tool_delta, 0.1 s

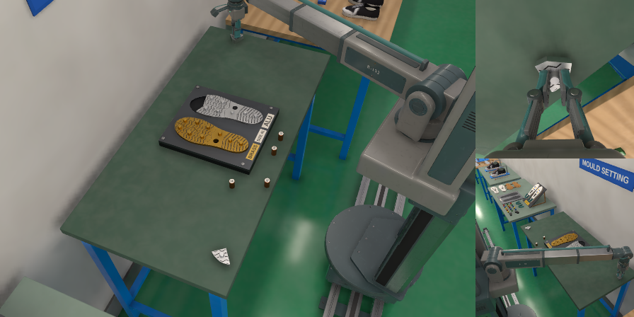R -13 1123 1548, 0 100 1, -39 -1 92, 13. Base. Camera 2009, 0 79 61, 100 1 0

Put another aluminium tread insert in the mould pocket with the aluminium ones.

R505495466500500496487 B500500500
